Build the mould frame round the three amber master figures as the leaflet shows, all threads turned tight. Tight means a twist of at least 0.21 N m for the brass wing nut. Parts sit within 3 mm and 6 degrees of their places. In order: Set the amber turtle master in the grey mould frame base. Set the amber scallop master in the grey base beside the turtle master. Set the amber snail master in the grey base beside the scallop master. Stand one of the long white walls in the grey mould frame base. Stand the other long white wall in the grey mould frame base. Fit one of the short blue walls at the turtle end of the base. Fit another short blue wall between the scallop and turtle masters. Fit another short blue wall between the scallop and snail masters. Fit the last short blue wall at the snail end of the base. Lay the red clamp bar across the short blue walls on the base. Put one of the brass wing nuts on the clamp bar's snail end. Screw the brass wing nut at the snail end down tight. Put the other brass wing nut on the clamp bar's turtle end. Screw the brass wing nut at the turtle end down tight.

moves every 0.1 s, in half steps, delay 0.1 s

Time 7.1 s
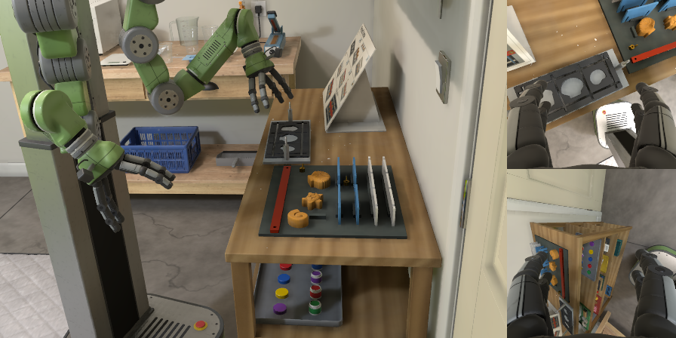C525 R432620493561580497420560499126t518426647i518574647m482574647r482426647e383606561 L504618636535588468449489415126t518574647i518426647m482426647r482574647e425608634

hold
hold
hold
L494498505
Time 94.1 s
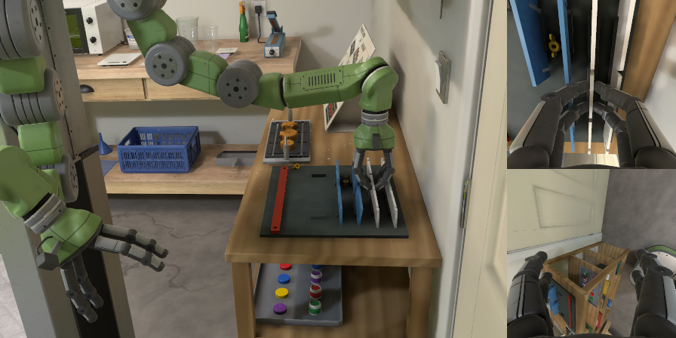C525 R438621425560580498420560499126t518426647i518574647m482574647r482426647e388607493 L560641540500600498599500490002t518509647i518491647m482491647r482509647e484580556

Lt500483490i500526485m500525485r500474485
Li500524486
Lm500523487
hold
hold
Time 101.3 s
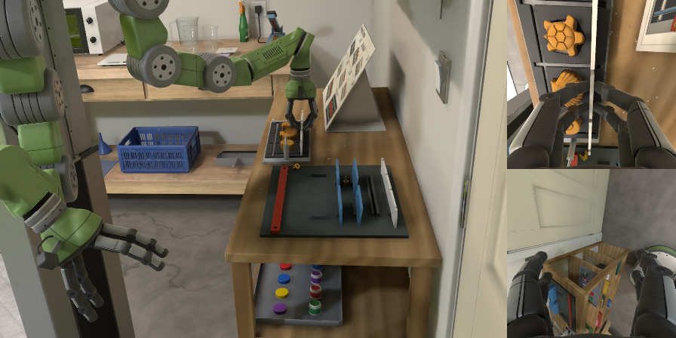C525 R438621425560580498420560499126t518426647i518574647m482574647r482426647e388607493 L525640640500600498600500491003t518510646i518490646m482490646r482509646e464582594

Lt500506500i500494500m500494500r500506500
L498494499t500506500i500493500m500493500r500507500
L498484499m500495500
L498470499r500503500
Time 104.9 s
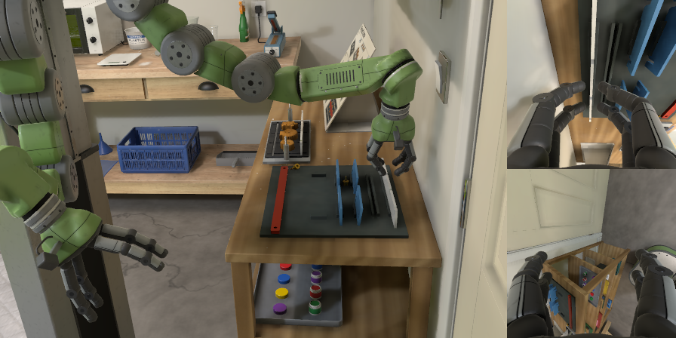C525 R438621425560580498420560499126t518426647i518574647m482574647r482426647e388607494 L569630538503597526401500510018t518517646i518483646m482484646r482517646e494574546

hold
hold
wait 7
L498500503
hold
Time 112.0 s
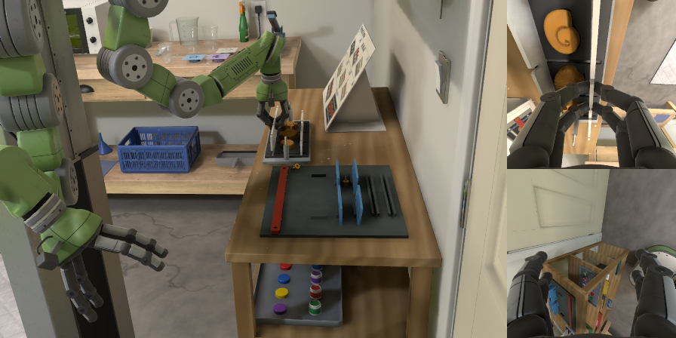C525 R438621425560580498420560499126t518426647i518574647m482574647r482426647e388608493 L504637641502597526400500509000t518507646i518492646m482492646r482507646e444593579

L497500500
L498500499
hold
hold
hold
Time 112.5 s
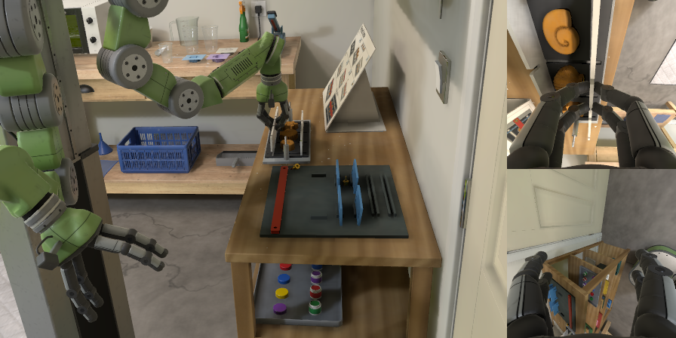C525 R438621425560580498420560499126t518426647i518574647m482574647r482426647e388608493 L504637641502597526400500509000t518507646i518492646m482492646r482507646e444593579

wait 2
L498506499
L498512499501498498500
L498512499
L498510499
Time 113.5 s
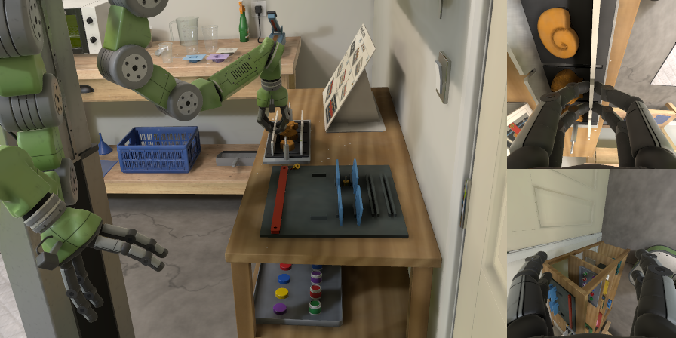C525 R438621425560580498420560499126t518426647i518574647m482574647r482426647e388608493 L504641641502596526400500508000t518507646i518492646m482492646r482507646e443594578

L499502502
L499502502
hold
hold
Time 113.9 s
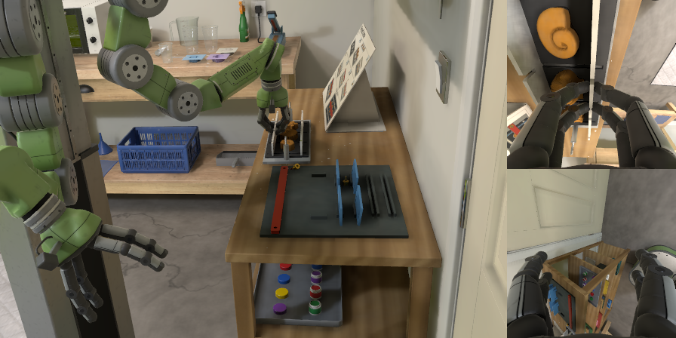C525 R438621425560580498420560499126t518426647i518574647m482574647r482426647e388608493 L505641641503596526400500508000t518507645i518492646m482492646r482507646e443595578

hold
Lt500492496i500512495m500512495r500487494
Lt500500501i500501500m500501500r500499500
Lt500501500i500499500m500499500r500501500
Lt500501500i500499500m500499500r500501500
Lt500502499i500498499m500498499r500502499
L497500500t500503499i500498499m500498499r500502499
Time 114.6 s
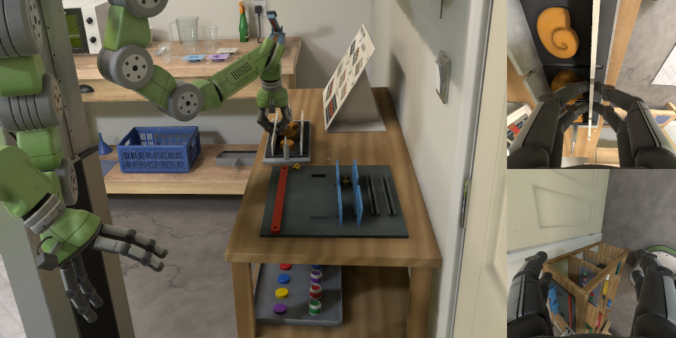C525 R438621425560580498420560499126t518426647i518574647m482574647r482426647e388608493 L505641641503596526400500508003t518510646i518490646m482490646r482509647e443595578

Lt500507500i500493500m500493500r500508500
L498496499m500494501
L498484499t500504501i500495501
L498466499
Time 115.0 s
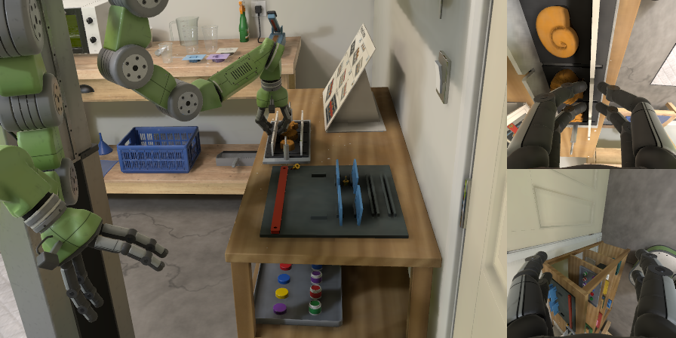C525 R438621425560580498420560499126t518426647i518574647m482574647r482426647e388608493 L504641641502596526400500508016t518516646i518484646m482484646r482516646e443595578

L500442497
L505424491
L520436455491500498500
L538460415482500497500
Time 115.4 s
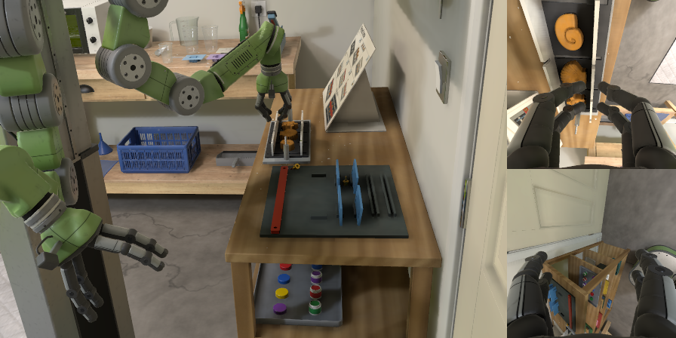C525 R438621425560580498420560499126t518426647i518574647m482574647r482426647e388608493 L506628639503597526400501508017t518517646i518483646m482483646r482517647e444591579

L548478396475502493500
L549490391472502494500
L550496390478502493500
L553498386486502495500
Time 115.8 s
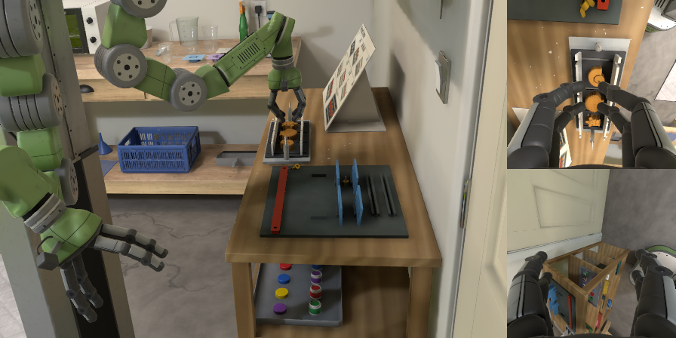C525 R438621425560580498420560499126t518426647i518574647m482574647r482426647e388608493 L516624616507599509401507509017t518517646i518483646m482483646r482517647e447588577

L552498384490502497500
L554500382
L554502382499502502500e533496477
L552504384505502504500e541490473
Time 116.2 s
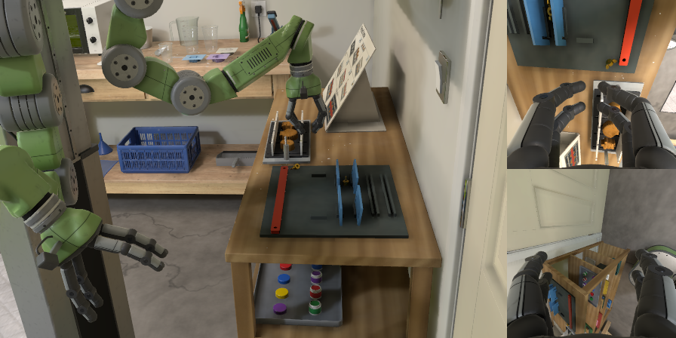C525 R438621425560580498420560499126t518426647i518574647m482574647r482426647e388608493 L528624591509600504401508509017t518517646i518483646m482483646r482517647e451589573

L549508388509500507500e552488469
L546510399510500510500e555488464
L538512415507500508500e549488470
L529516434505500504500
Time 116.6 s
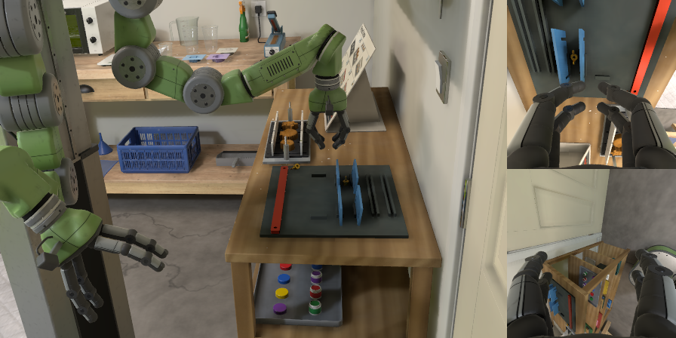C525 R438621425560580498420560499126t518426647i518574647m482574647r482426647e388608493 L538625568502599511401501510017t518517646i518483646m482483646r482517647e462586566

L516520459
L506520482
L500516497498500499500
L497510500
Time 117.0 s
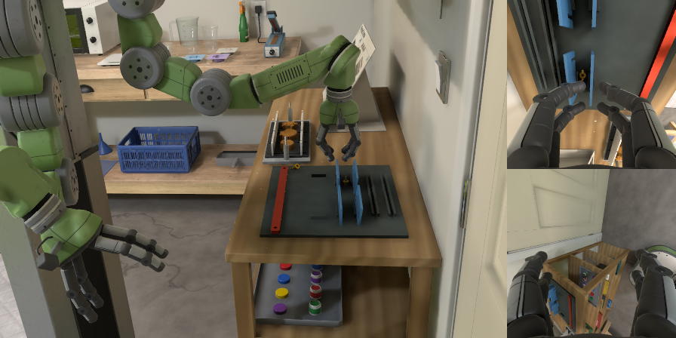C525 R438621425560580498420560499126t518426647i518574647m482574647r482426647e388608493 L542630560501599513400499510017t518517646i518483646m482483646r482517647e467586562

L499506502
L500504500
hold
L497500500
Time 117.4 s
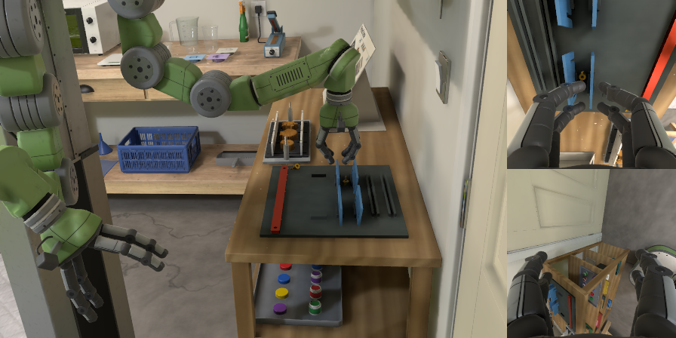C525 R438621425560580498420560499126t518426647i518574647m482574647r482426647e388608493 L542632560501599512400500510017t518517646i518483646m482483646r482517647e467587562

hold
hold
hold
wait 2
L497514500t500499499i500502499m500502499r500497499
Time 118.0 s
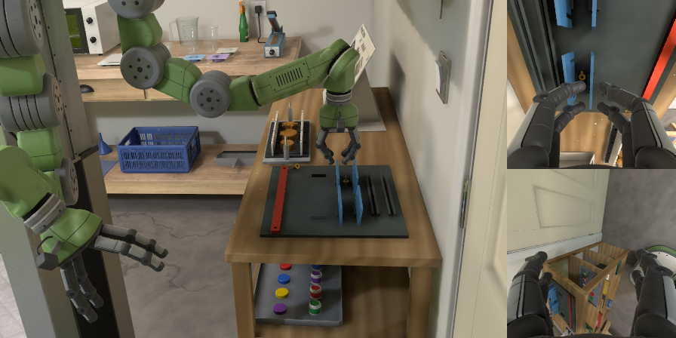C525 R438621425560580498420560499126t518426647i518574647m482574647r482426647e388608493 L542632560501599512400500510017t518517646i518483646m482483646r482517647e467587562

L497530500t500493497i500510496m500510496r500489496
L499536502t500499499i500502499m500502499r500497499
L500532500t500494498i500510497m500510497r500490497
L497524500t500489496i500515493m500516493r500485493
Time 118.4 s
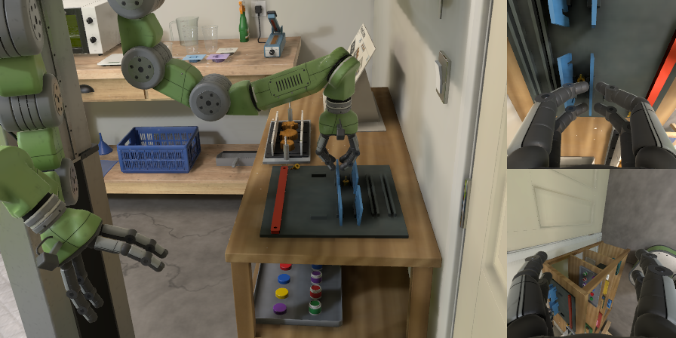C525 R438621425560580498420560499126t518426647i518574647m482574647r482426647e388608493 L542637560501599512401499510008t518513644i518489644m482489644r482511644e466590562

L497514500t500486494i500519490m500520490r500481490
L497506500t500505502i500495502m500496502r500503502
Lt500502501i500500501m500500501r500499501
L497506500t500499500i500503500m500503500r500496500
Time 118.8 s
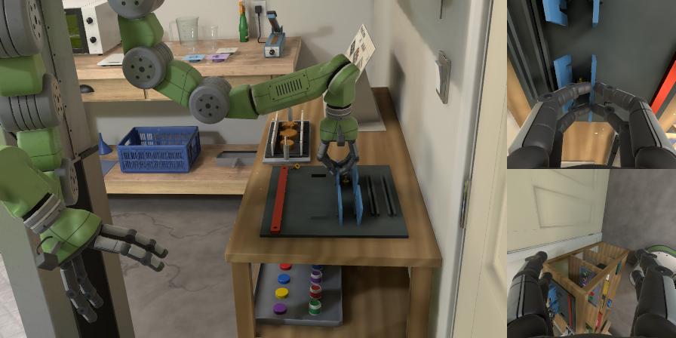C525 R438621425560580498420560499126t518426647i518574647m482574647r482426647e388608493 L542640560501599513400500510001t518509644i518493643m482492643r482508643e466591563

Lr500494498
Lt500503502i500493503m500494503r500506502
Lt500505503i500491504m500492503r500508503
Li500491504m500492503r500508503
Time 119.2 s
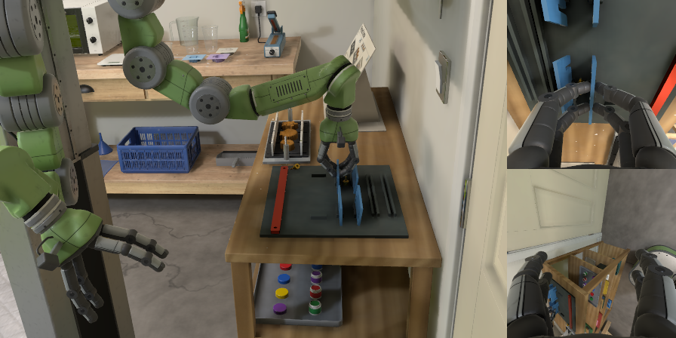C525 R438621425560580498420560499126t518426647i518574647m482574647r482426647e388608493 L542641560501599512400500510003t518511645i518491644m482491645r482509645e466591562

Lt500502501i500497501m500497501r500503501
Lt500498500i500503500m500502500r500498500
Lt500493499i500508499m500507499r500493499
hold
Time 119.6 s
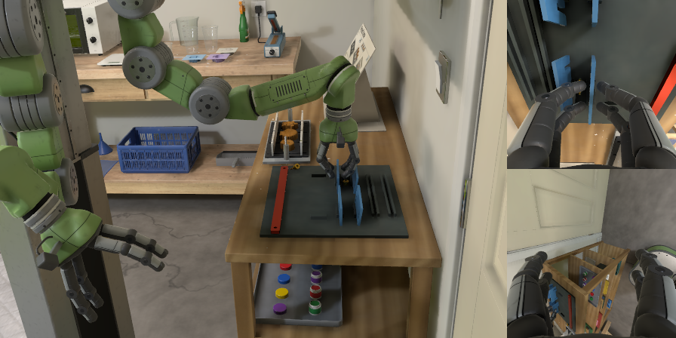C525 R438621425560580498420560499126t518426647i518574647m482574647r482426647e388608493 L542641560501599512400500510014t518515647i518484647m482484647r482515647e466591563

Lt500494500i500507500m500506500r500494500
Lt500495500i500506500m500505500r500495500
Lt500501500i500501499m500503500r500495500
L497500500t500495497i500509495m500508496r500492496
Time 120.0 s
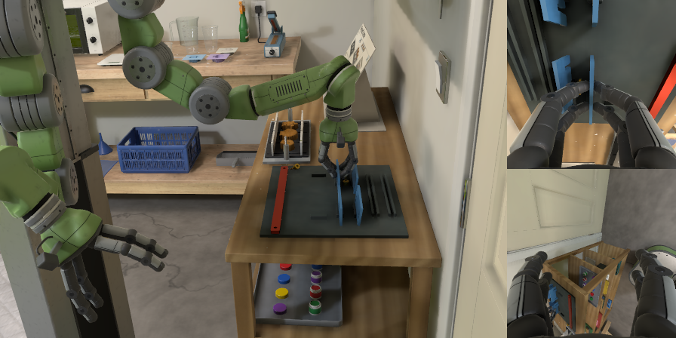C525 R438621425560580498420560499126t518426647i518574647m482574647r482426647e388608493 L542641560501599512400500510002t518508647i518490648m482490647r482509647e466591563

Lt500488494i500519490m500517491r500483491
Lt500481490i500527485m500526485r500475485
hold
hold
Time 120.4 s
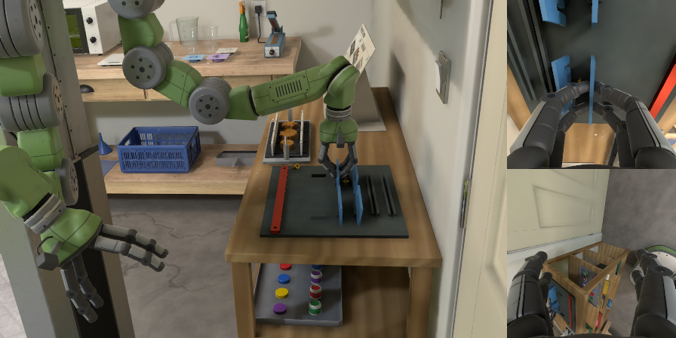C525 R438621425560580498420560499126t518426647i518574647m482574647r482426647e388608493 L542641560501599512401500510000t518508646i518492646m482492646r482507646e466591563

L497484500
L499466502
L498442503
L495426514500502500500
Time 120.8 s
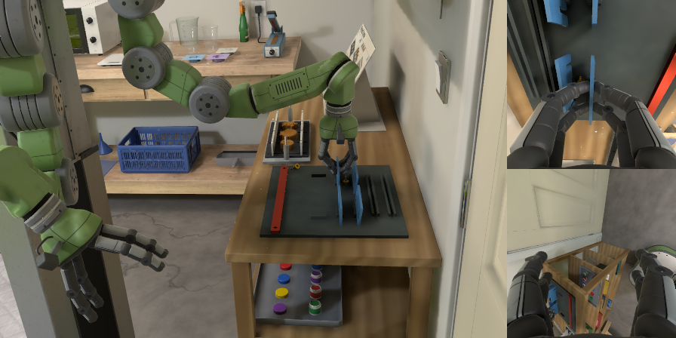C525 R438621425560580498420560499126t518426647i518574647m482574647r482426647e388608493 L542638560501599512401500510000t518507646i518492646m482492646r482507646e466590563

L488430549495510496500
L478444587492520494500
L475462604493532492500
L474476609495542491500
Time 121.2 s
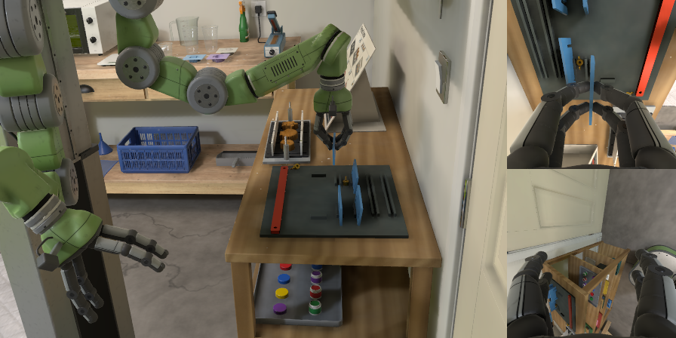C525 R438622425560580498420560499126t518426647i518574647m482574647r482426647e388608493 L540624570505599509402503518000t518507646i518492646m482492646r482507646e463586567

L474486609499546492500
L475490604505548494500
L476494603508550499500
L476496606510552503500
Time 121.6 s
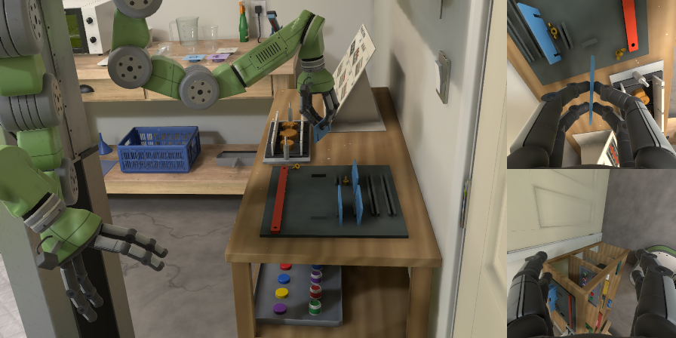C525 R438621425560580498420560499126t518426647i518574647m482574647r482426647e388608493 L534620594514599504414510549000t518507646i518492646m482492646r482507646e456586574

L476496606510550503500
Re500502500 L475498604512550504500e500478530
L475498604512550504500
L475500604511550506500
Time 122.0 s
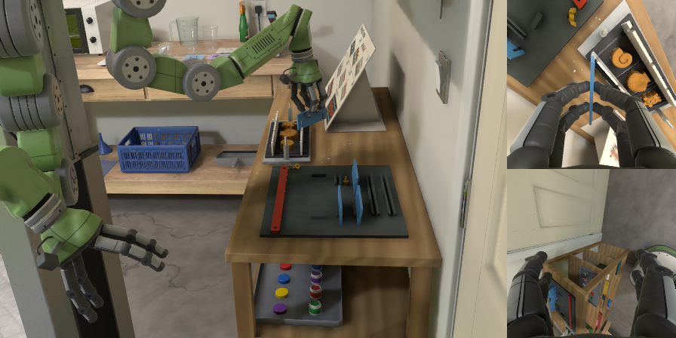C525 R438621425560580498420560499126t518426647i518574647m482574647r482426647e388608493 L530619617513599506439504579000t518507646i518492646m482492646r482507646e456582581

L476500606511550506500
L476500606508550506500
L475502604504550505500
L475504604500548503500
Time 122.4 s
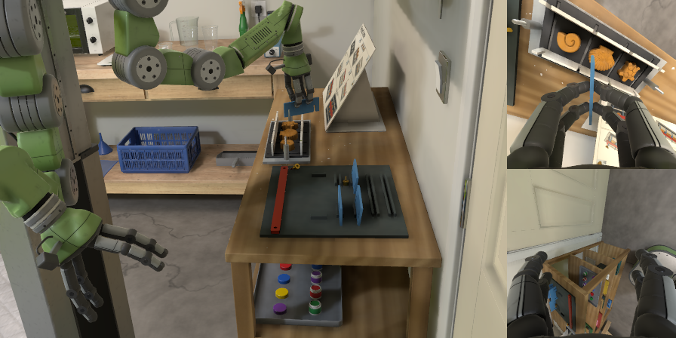C525 R438621425560580498420560499126t518426647i518574647m482574647r482426647e388608492 L525620641511599507473497596000t518507646i518492646m482492646r482507646e459577590

L476504603497540500500
L477508598496532499500
L479512582497520498500
L484516563500510497500
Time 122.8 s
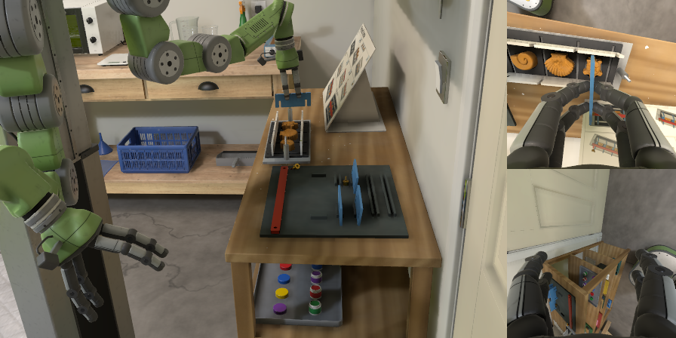C525 R438621425560580498420560499126t518426647i518574647m482574647r482426647e388608492 L520622663511599500503499600000t518507646i518492646m482492646r482507646e462571606

L490518535
L496520512
L498516499
L500508497
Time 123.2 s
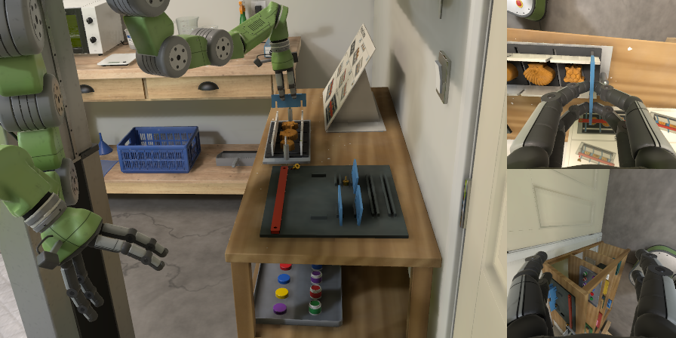C525 R438621425560580498420560499126t518426647i518574647m482574647r482426647e388608492 L517626673512599499508500600000t518507646i518492646m482492646r482507646e463570612

L498504499
L498502499
L498502499
L498500499
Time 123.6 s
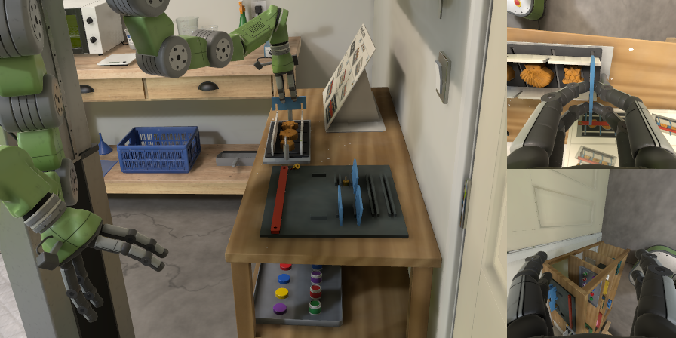C525 R438621425560580498420560499126t518426647i518574647m482574647r482426647e388608492 L518628673512599499508500600000t518507646i518492646m482492646r482507646e463571612

hold
hold
hold
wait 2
L500502497500502500500
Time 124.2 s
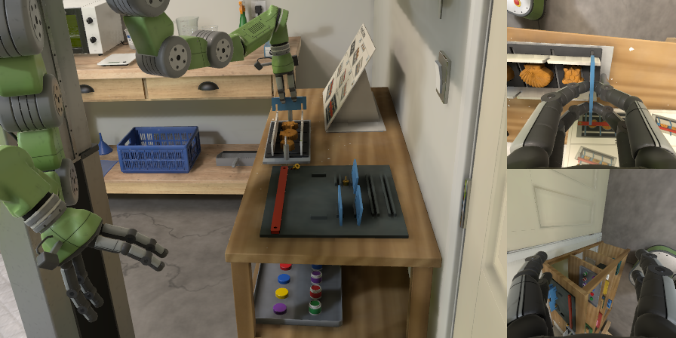C525 R438621425560580498420560499126t518426647i518574647m482574647r482426647e388608492 L518628673513599499508500600000t518507646i518492646m482492646r482507646e463571612

L500504497
L500504497500502500500i500525487
L500504497
L498510499
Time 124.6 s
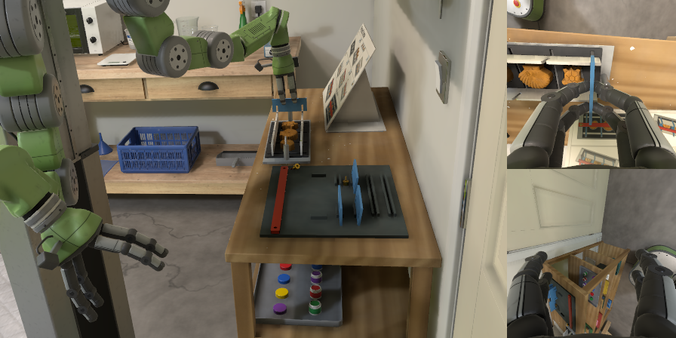C525 R438621425560580498420560499126t518426647i518574647m482574647r482426647e388608492 L518629672512599499509500600000t518507646i518492646m482492646r482507646e463571612

L497516498
L496522499
L496528499
L497528500
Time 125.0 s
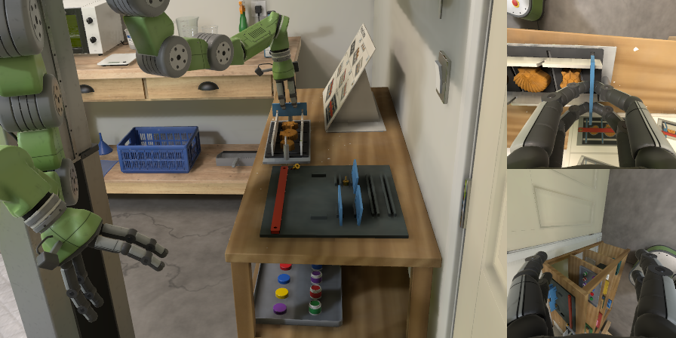C525 R438621425560580498420560499126t518426647i518574647m482574647r482426647e388608492 L518634672512599499509500600000t518507646i518492647m482492646r482507646e463573612

L498526499
L497520498
L497512498
L498506499
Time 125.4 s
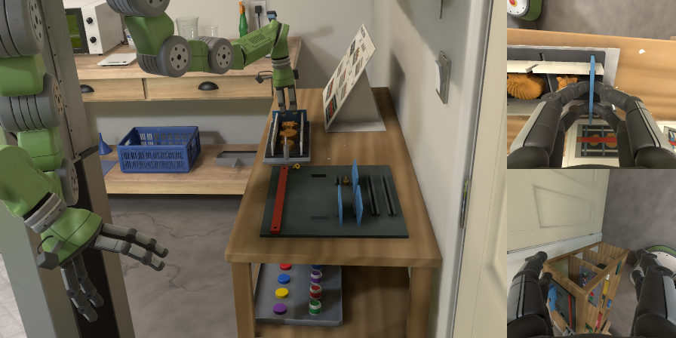C525 R438621425560580498420560499126t518426647i518574647m482574647r482426647e388608492 L518639672512599499509500600000t518507646i518492647m482492646r482507646e463575612

L498504499
L498504499
L498502499
L501500498
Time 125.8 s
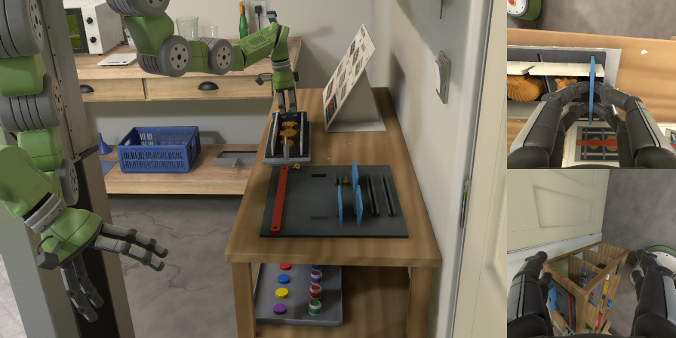C525 R438621425560580498420560499126t518426647i518574647m482574647r482426647e388608492 L518641672512599499509500600000t518507646i518492647m482492646r482507646e463576612

L501500498
L498500499
hold
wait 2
Lt500486493i500519491m500519490r500481490
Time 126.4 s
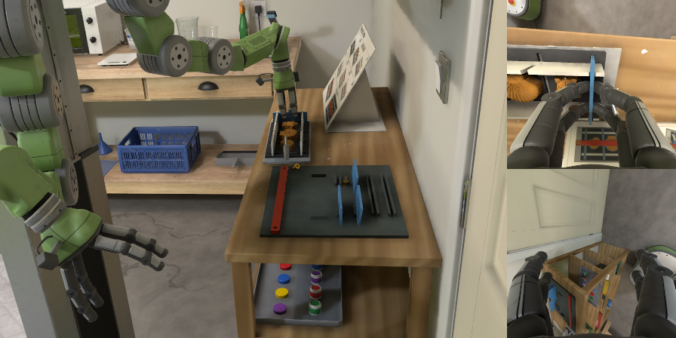C525 R438621425560580498420560499126t518426647i518574647m482574647r482426647e388608492 L518641672512599499509500600001t518508646i518491647m482491647r482508646e463576612

Lt500495498i500507497m500507497r500493497
Lt500501500i500499500m500499500r500501500
Lt500501500i500499500m500499500r500501500
Lt500502500i500499500m500498500r500502500
L498498499t500502500i500498500m500498500r500502500
Lt500506500i500494500m500495500r500506500
L498494499t500507500i500492500m500494500r500507500
L498484499i500494500
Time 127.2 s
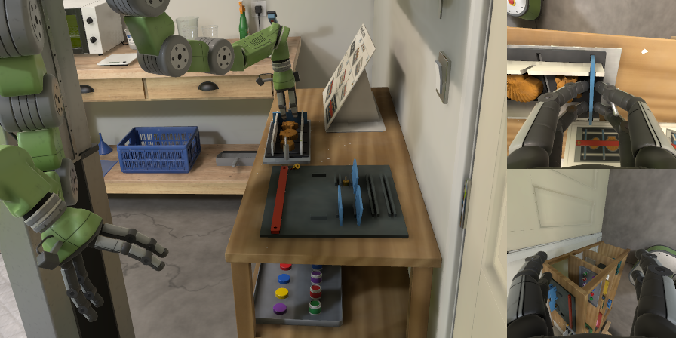C525 R438621425560580498420560499126t518426647i518574647m482574647r482426647e388608492 L518641672512599499509500600010t518513647i518487647m482487647r482512646e463576612

L498470499
L497446498
Re498500499 L499430492e499470494
L510438457504494498500
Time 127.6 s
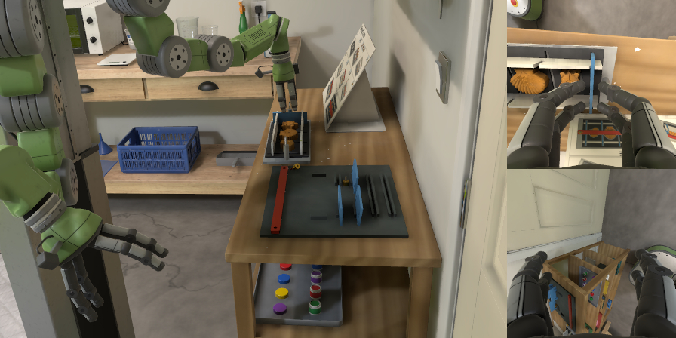C525 R438621425560580498420560499126t518426647i518574647m482574647r482426647e388608492 L518632672513599500509499600018t518517647i518483647m482483647r482517647e463574611

L523458419509488495500
L527478397513476490500
L528488392514466485500
L528494395510460480500
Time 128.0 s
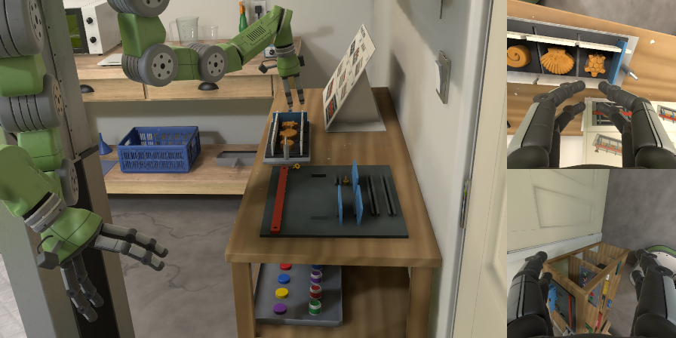C525 R438621425560580498420560499126t518426647i518574647m482574647r482426647e388608492 L523624655518598510495491599019t518517647i518483647m482483647r482517647e459577599

L527496400504456475500
L526498401496454476500
L526498401488456480500
L529500401481456482500
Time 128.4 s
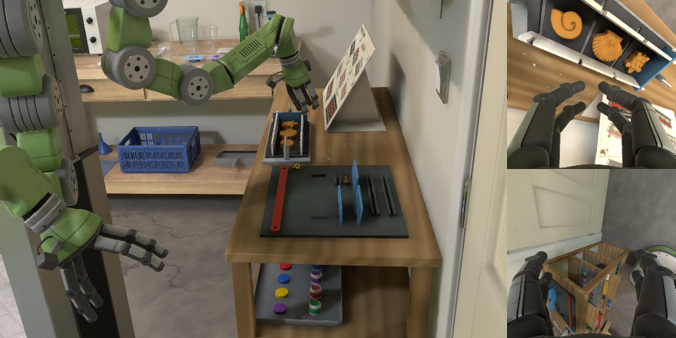C525 R438621425560580498420560499126t518426647i518574647m482574647r482426647e388608492 L530623633529594519461493592019t518517647i518483647m482483647r482517647e451586582

L528500402477456484500
L528500402474456488500
L529500401475456490500
L529500401475456493500
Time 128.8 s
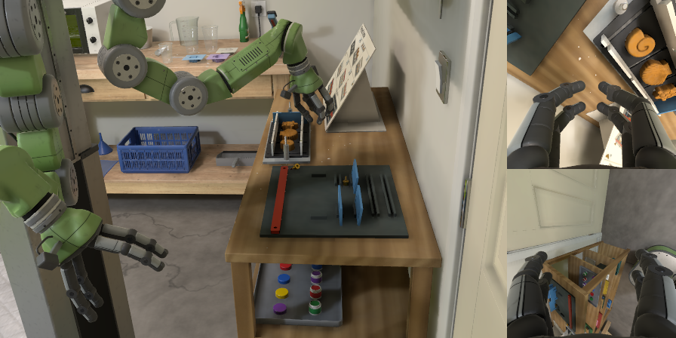C525 R438621425560580498420560499126t518426647i518574647m482574647r482426647e388608492 L536623611533593514433512574019t518517647i518483647m482483647r482517647e448590576

L528500402475456496500
L529500404476456504500
L531500405479456514500
L531502405486456522500
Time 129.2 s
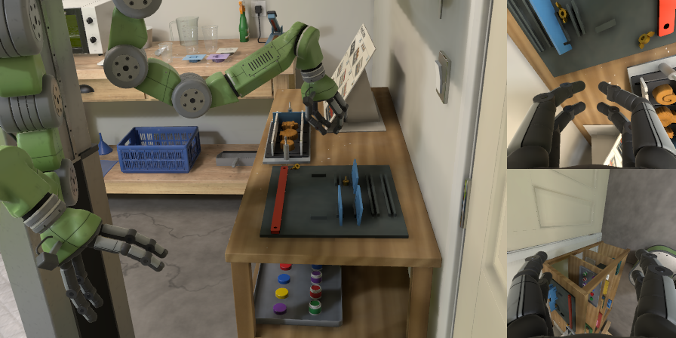C525 R438621425560580498420560499126t518426647i518574647m482574647r482426647e388608492 L543624590528596509413522544019t518517647i518483647m482483647r482517647e452590572

L531504405493458525500
L530506409499466524500
L525508416501474521500
L518512431502484514500e548474471
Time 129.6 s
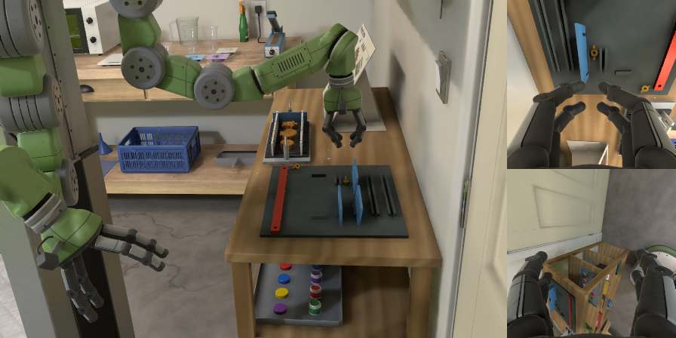C525 R438621425560580498420560499126t518426647i518574647m482574647r482426647e388608492 L549626569507599511401505516019t518517647i518483647m482483647r482517647e468584567

L512514449502492507500e528484476
L506516472
L501518488
L498514499
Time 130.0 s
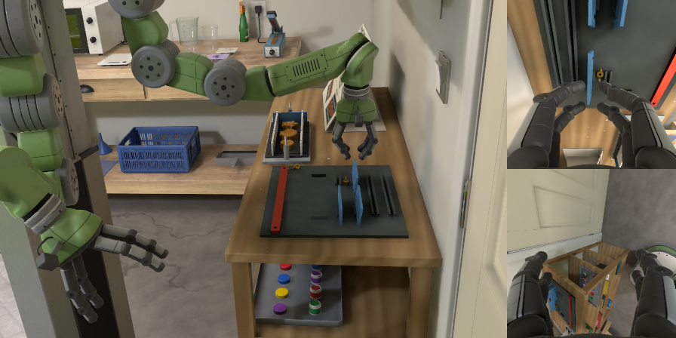C525 R438622425560580498420560499126t518426647i518574647m482574647r482426647e388608493 L552629560501599513401500510019t518517647i518483647m482483647r482517647e476580561

L499508502
L499504502
hold
L497500500
